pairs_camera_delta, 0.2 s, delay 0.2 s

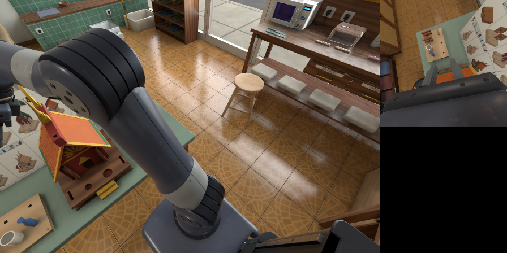R -515 32 441, -41 82 41, -68 -57 45, 34. Base. Camera 684, 0 -61 -79

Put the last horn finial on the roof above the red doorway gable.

position x=-42 y=+89 z=+16 rotation rx=+0.5 ry=-0.7 rz=-0.1 | base forward=+0 left=+0 turn_left=+0.0
